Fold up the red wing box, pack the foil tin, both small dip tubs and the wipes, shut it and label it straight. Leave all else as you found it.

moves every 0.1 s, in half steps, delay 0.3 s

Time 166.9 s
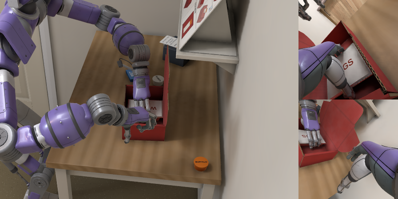C539 R501742504518598509579480558074t515502627i524591625m506592625r490540566e405720465 L502775570517599500500500600096t503509622i521381616m503394621r484389618e462724659

R591524498476496491500t500500499i500499500m500499500r500500499 L499496497i500502502m500499500r500500501
R592526499476494491500t500500499i500501500m500501500r500500501 L500482500t505508498i500504503m500497501r502499500
R592526499476494491500t500499499r500500501 L500464500t507509498i500504503m501496500r503498499
R591526498476496491500t500501500 L498448499t507508498m501495499r503497499
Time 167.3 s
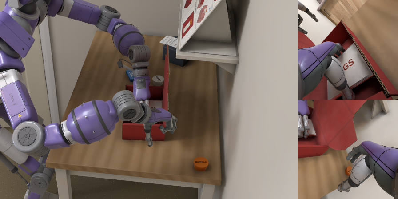C539 R520746504522597493576487563068t515504626i524587625m506587625r490540565e423724473 L503775570517599500500500600096t502511620i521378613m503389618r484385615e463724659

R591526496474496490500 L497438501t504505498
R585530496476496491500 L497430503t503503499m500498500r501498500
R576534497479496492500 L495428507501498503500t504502499m500499500
R546540498487498495500 L496438528500492504500m500499500
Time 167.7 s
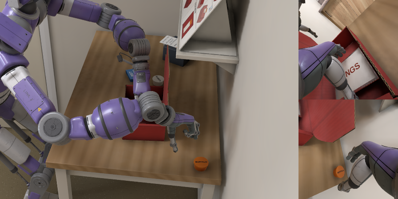C539 R541752503528593477573494568070t515503624i524589625m506589625r490540566e438724484 L502766569517598500500500600096t510521618i521382617m504384619r487383615e464721659

R516542497 L495452554498486506500t503501500e487470551
R503526499 L494472577498480506500t501501500
R500508500 L495486588499478508500
L495494592498476510500
